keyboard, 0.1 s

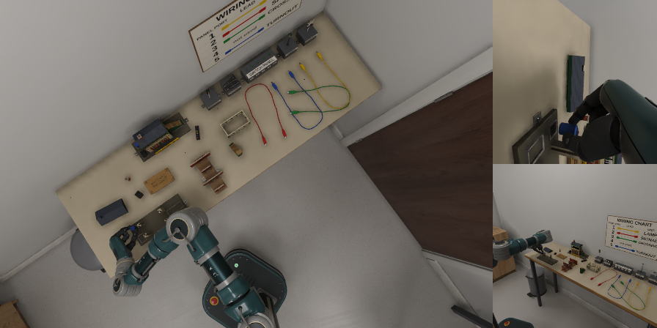R -428 1237 -119, 29 70 65, -90 -3 44, 3, tips 15 35 124, 16 61 125, 7 45 63, -10 43 56, -22 41 51. Base. Camera 1277, 0 99 10, 100 0 0

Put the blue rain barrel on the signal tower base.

> f1 e1 x3
